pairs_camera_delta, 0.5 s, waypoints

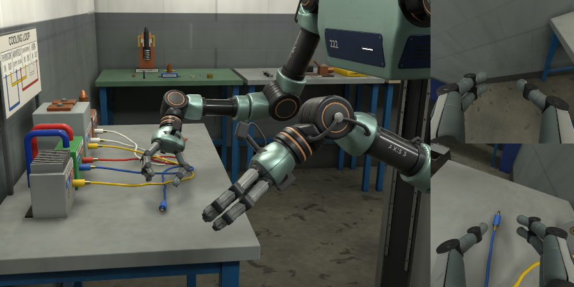R -130 84 1233, -6 80 -60, -91 -29 -29, 49, tips 0 -34 146, 12 33 147, -12 33 147. L -1 108 750, -76 63 -16, -12 11 99, 49, tips 0 34 145, 12 -33 146, -12 -32 146. Base. Camera 487, 1 -96 -27

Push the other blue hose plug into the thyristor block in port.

R: position x=+8 y=+14 z=-3 rotation rx=-0.4 ry=-3.3 rz=-1.2 grip=+1 thumb thumb_x=+0 thumb_y=+0 thumb_z=+0 index index_x=+0 index_y=+0 index_z=+0 middle middle_x=+0 middle_y=+0 middle_z=+0 | L: position x=+0 y=+0 z=+0 grip=-1 thumb thumb_x=+0 thumb_y=+0 thumb_z=+0 index index_x=+0 index_y=+0 index_z=+0 middle middle_x=+0 middle_y=+0 middle_z=+0 | base forward=+0 left=+0 turn_left=+0.0
